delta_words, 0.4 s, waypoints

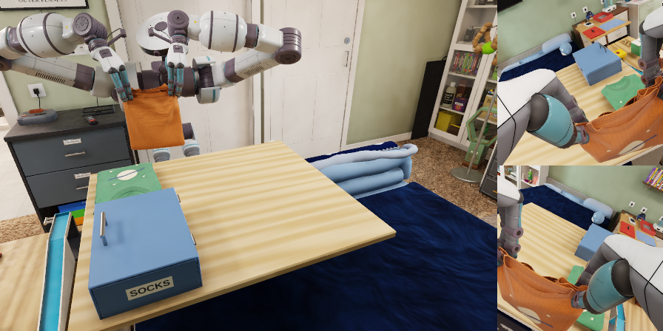R -431 265 1065, 19 98 6, 45 -3 -89, 0, tips 21 45 155, 26 67 155, 6 65 154. L -285 268 1126, -18 98 -9, -34 2 94, 0, tips 20 -43 155, 29 -64 155, 5 -60 154. Base. Camera 1407, -1 46 89, 100 2 0

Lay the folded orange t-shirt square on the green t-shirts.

R left 119 down 21 near 67 tipaway 3 tipleft 2 close 1t504536485i503478490m501490494 L left 119 down 21 near 67 tipaway 3 tipleft 2t503477493i499514495m501504498 B500500500
